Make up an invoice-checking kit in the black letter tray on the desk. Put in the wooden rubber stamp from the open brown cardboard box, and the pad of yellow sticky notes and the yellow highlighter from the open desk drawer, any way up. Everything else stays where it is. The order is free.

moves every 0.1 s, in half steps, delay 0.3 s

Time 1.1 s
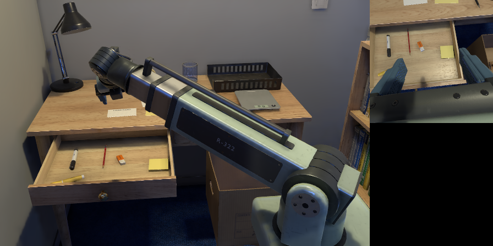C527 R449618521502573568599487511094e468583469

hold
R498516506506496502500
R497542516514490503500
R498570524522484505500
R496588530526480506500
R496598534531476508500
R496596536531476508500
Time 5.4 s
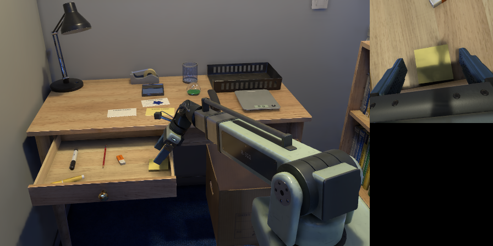C527 R471695552443582498496500600094e514642531

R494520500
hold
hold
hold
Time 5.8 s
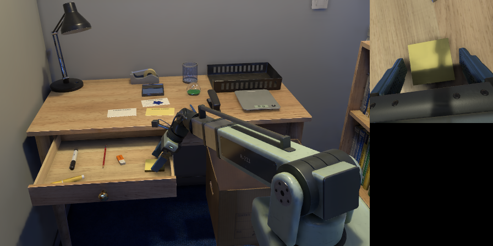C527 R469702553443582498496500600094e512649532

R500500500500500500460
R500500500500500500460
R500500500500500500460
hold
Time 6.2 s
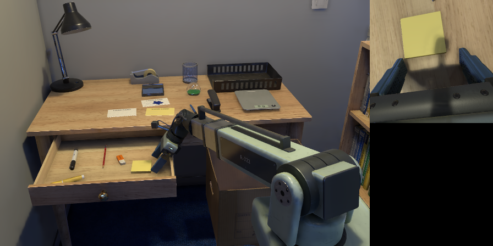C527 R469703553443582498496500600094e512650532

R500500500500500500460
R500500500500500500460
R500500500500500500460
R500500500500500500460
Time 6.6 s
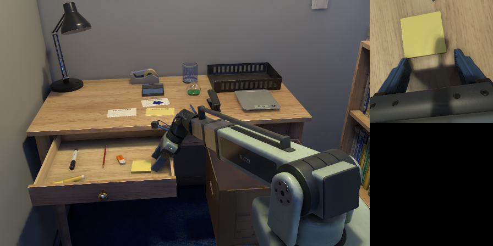C527 R468703553443582498496500600074e512650532

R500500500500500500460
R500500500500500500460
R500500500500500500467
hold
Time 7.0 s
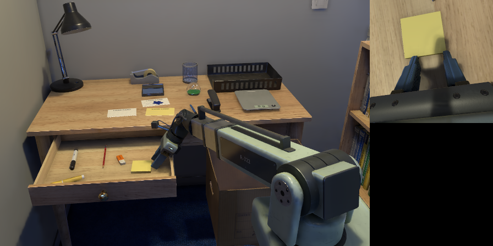C527 R468703553443582498496500600038e512650532

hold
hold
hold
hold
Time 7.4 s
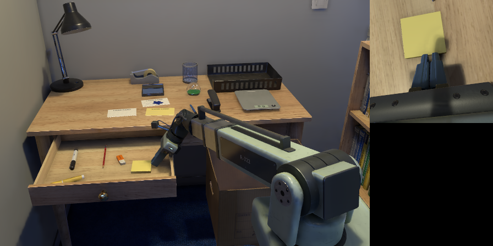C527 R468703553443582498496500600002e512650532

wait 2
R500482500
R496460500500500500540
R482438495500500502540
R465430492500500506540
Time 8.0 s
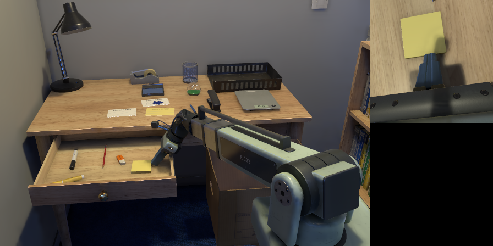C527 R468702553443582498496500600000e512650532

R455450489501500508540
R453476489499500508540
R464504494498500506540
R478522497500500504540
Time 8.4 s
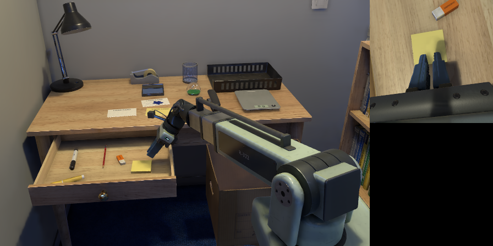C527 R464690551441581498496500600017e509641531

R490522499500500502540
R498510500500500500540
R500500500500500500537
R500500500
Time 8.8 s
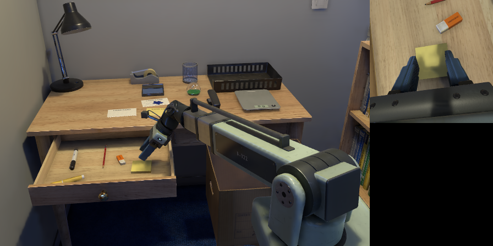C527 R457691550438579498496500600053e505642530

R500500500
hold
hold
hold
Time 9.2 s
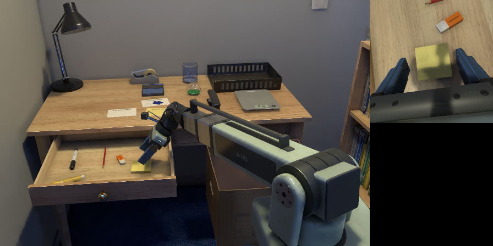C527 R457692550438578498496500600089e504643530

hold
R494520500500502500500
R488538499
R486544499500502500500
R488540501500502500500
R490530501
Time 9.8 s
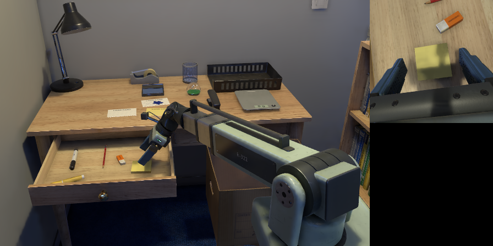C527 R457693550438578498497500600094e504644530

R494520500
R498510498
hold
hold
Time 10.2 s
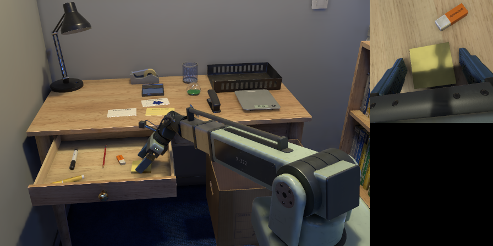C527 R454701550438578499498500600094e502651530

R500500500500500500460
R500500500500500500460
R500500500500500500460
hold
R500500500500500500460
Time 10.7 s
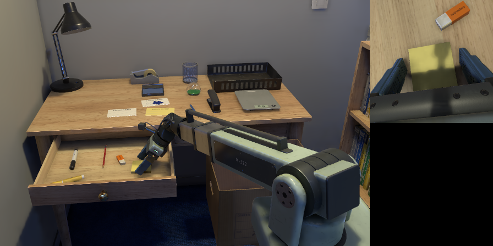C527 R454703550438578499498500600094e501652529

R500500500500500500460
R500500500500500500490
R500500500500500500490
R500500500500500500490
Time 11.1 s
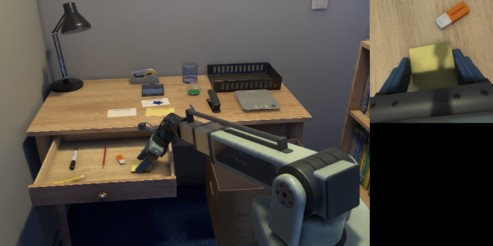C527 R454703550438578499498500600075e501652530

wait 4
R502478502
R505452508500502500500
R518428523500506500500
R531416540500510500500
R545414551500512500500
R550418559502514502500
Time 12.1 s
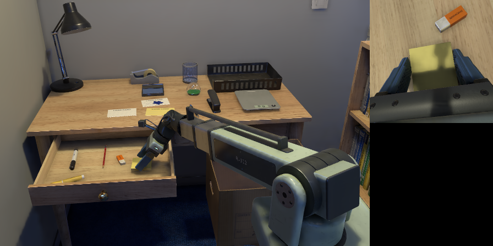C527 R454698551438578499498500600075e502648530

R554420565502516502500
R554424567500516500500
R559424572500516500500
R557432574502516500500
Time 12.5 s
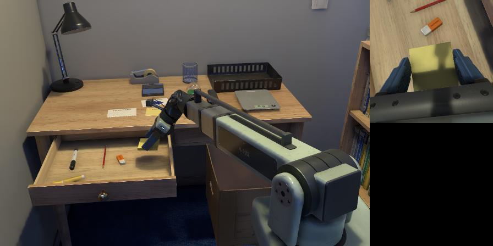C527 R463681561438578504507500600075e509633536

R559436578502518500500
R557440580500518500500
R560446586500518500500
R560454590500518500500
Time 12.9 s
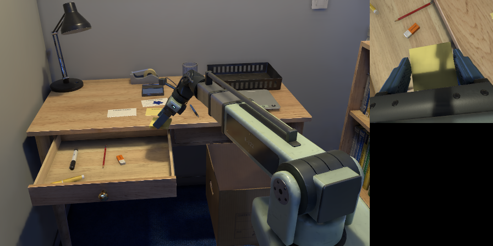C527 R475665575439578512518499598075e518620545

R558462592500518500500
R560468596500518500500
R558476598500518500500
R558482598502516500500
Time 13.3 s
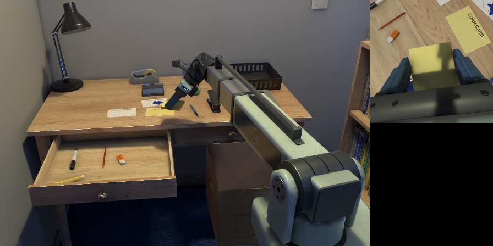C527 R487654593441578519531500595075e527610558

R559486600502516500500
R559488602500518500500
R557492603500518500500
R557496601500516500500
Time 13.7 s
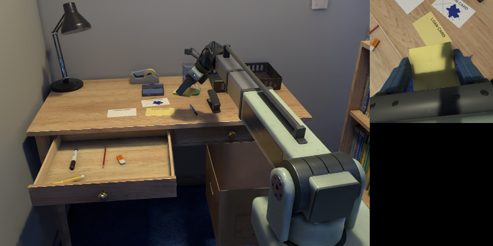C527 R499648613444578527542500591075e536606573

R559498604500518500500
R557498605500518500500
R559500604500518500500
R557502601500516500500
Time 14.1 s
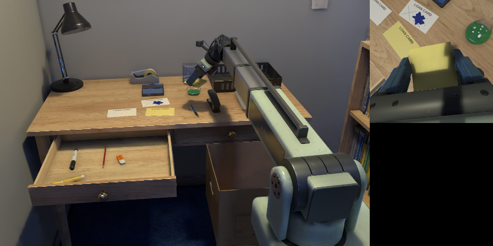C527 R511647634447578533553500585075e545604591

R557504603500516500500
R559506604500518500500
R557510605500518498500
R557512601500516498500
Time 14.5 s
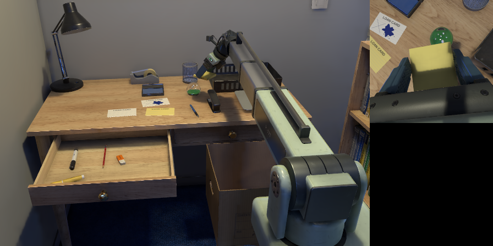C527 R523647656451578539563500578075e553604609

R555514601500516500500
R555516603500518500500
R555518603502518500500
R556520599502516500500
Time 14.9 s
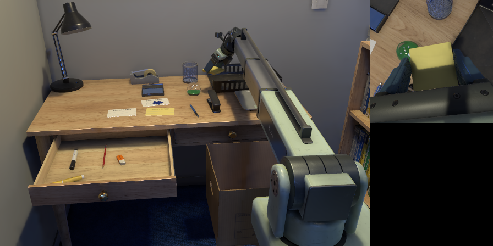C527 R534649677457579544572500570075e560605627

R552520595500516500500
R546522585500514498500
R536526564500510498500
R525530540500506500500
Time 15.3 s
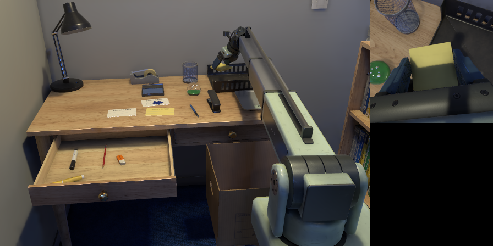C527 R546652699462578549580500561075e568608645

R511520519
hold
hold
hold
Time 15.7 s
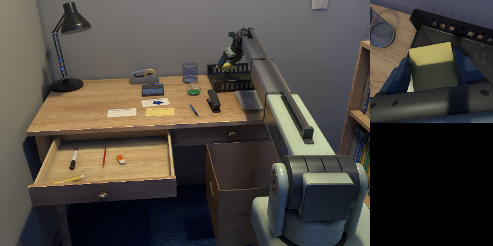C527 R553658712466579552584500555075e572613658

hold
hold
R498530500
R498558500
R500572500
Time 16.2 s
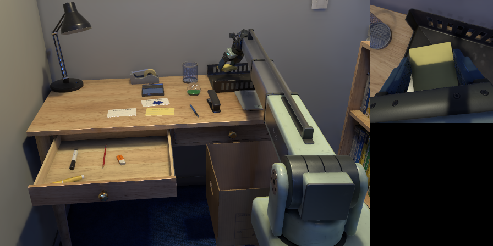C527 R554659713466579552584500554075e573614659

R500564498
R500550500
R500534500500500500519
hold
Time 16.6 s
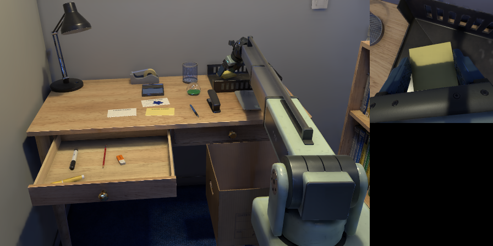C527 R554670713466579552584500554075e572622659

R500506500
R500500500
hold
hold
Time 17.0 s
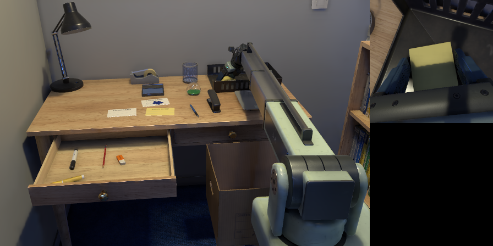C527 R554676713466579552584500554085e572630659

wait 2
R500474500
R496448496
R483422479500496500500
R465420460500492500460
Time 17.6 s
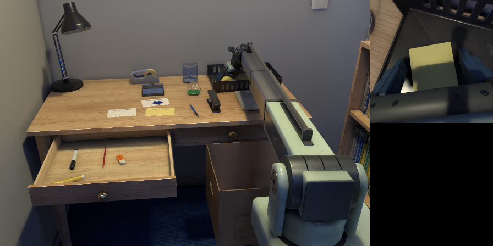C527 R554676713466579552584500554094e572630659

R448428439500486500460
R437448424500484500460
R428460412500482500500
R424472411500480502500
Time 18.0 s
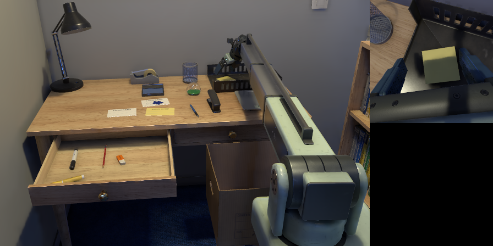C527 R550662709465579551582500557094e570617655

R422476409500478502460
R426478411500480500465
R424482411500480500500
R426486411500480502500
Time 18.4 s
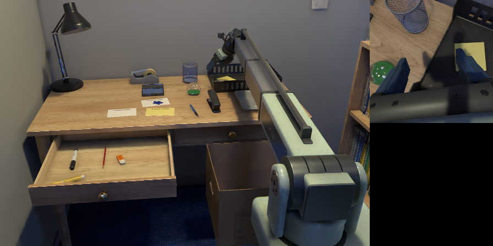C527 R536653692459578546575500566079e560609641

R422490409500480502500
R422492407500480500500
R422494409500480500500
R422496409500480500500
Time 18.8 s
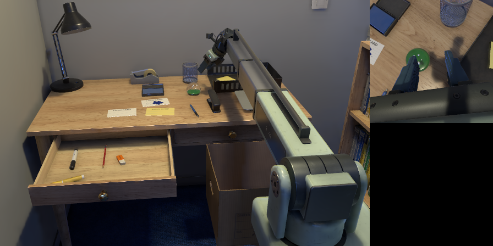C527 R521649674452578540564500577044e550606626

R424500409500480502500
R424500409500480502500
R424502407500480500500
R424502409500480500500
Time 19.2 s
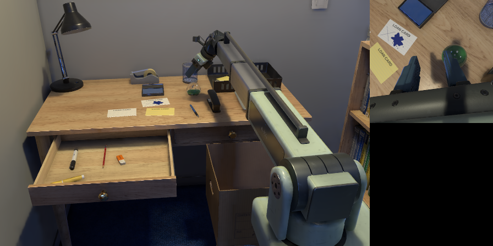C527 R504648654447578533553500585044e538605610

R424504411500480500500
R426506411500480502500
R422508407500480502500
R424508409500480500500
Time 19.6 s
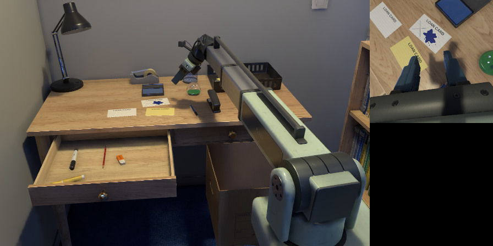C527 R489648635443578526540500592044e527605596

R424508411500480500500
R426510411500480500500
R426514411500480502500
R422516409500478502500
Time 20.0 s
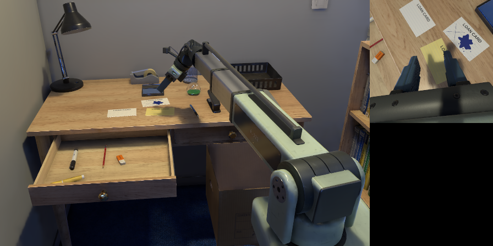C527 R471650613439577516525499597044e512607579

R424518413500480500500
R422522411500480500500
R426524415500480500500
R424528415498480500500
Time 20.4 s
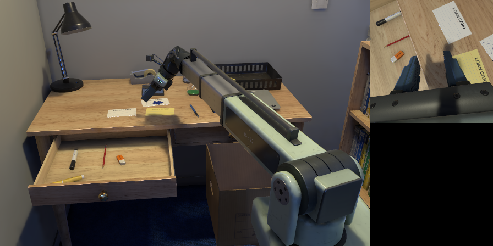C527 R457652597437577509513499599044e503609569

R424530415498480500500
R422534413500478502500
R424536415500478502500
R424540417498480500500
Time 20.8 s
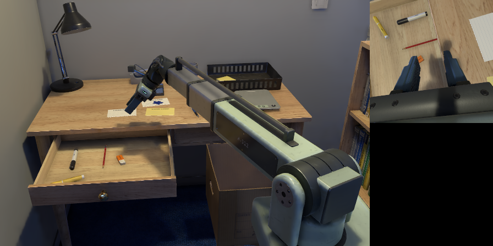C527 R442657579437577500498499600044e490614557

R427542421498482500500
R425544419500480500500
R427544423500480502500
R427546425498480500500
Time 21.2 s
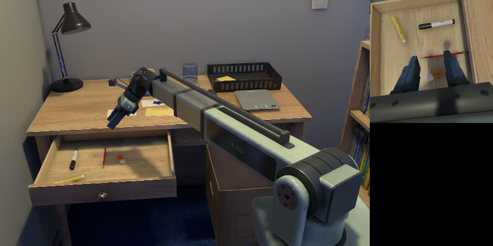C527 R426665561437577490484499599044e476620546

R427546425498480500500
R427548425500480500500
R433550432500484500500
R444548443500486500500
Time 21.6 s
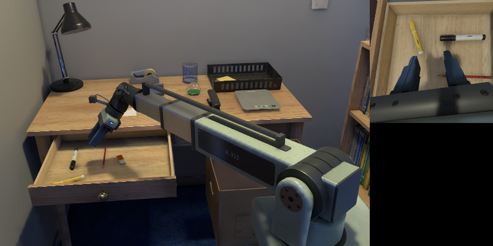C527 R410674545439577481470500595044e461629536

R457548459
R472542476500496500500
R487524489
R498508498
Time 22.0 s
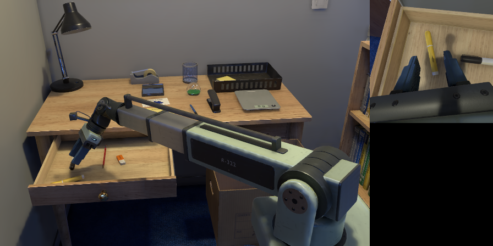C527 R396685530442577473458500591044e448638528

hold
hold
R500500500
R498504500
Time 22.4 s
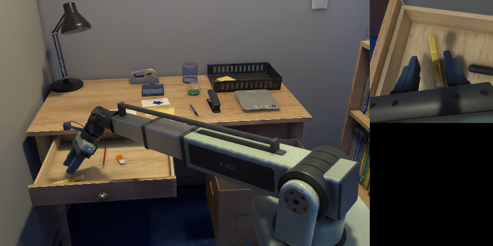C527 R393690527442577472457500590044e444643526

R490522501500498500500
R482540501
R478550499
R480546495
R486534495
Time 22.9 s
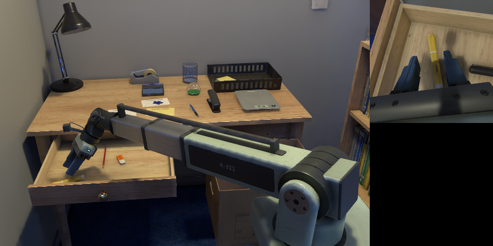C527 R392693527442577472456500590044e443644526

R490522495
R496512496
hold
hold
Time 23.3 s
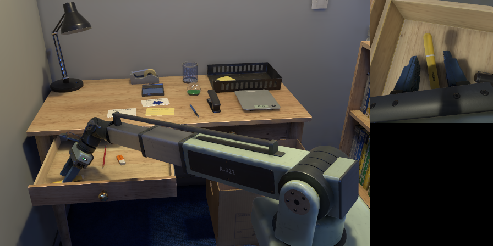C527 R388701527442577472456500590044e439652526

R500500500500500500460
R500500500500500500460
R500500500500500500460
R500500500500500500460
R500500500500500500467
hold
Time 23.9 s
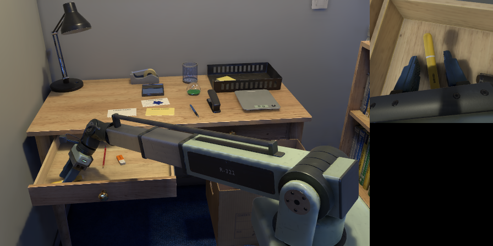C527 R388702526442577472456500590042e439654526

hold
hold
hold
hold
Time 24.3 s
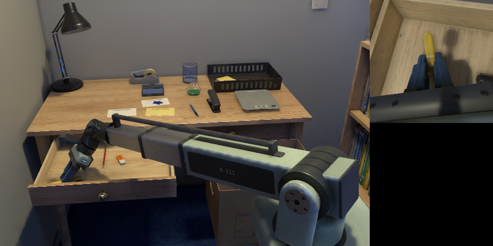C527 R388702526442577472456500590015e439654526

R502478504
R509456509500502500500
R528438526498506500500
R547434545498512502500
R564436560500516502500
R572442567500518500500
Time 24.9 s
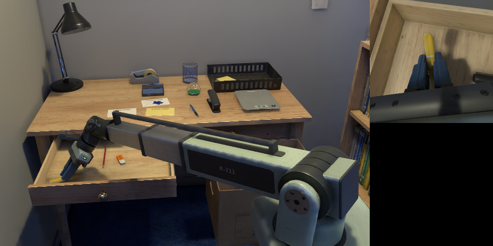C527 R388698527442577472456500590015e440650526

R575450569500518500500
R575452569500518500500
R577454569500518500500
R577456571500518500500
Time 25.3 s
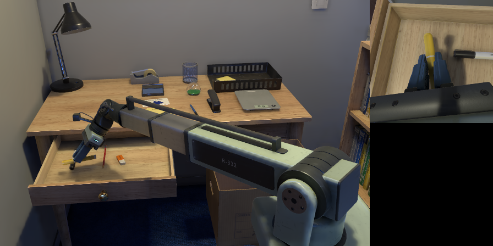C527 R400685539439576478466500594015e452638533

R577456573500518500500
R577456575500518500500
R577456575500518500500
R575458573502518500500
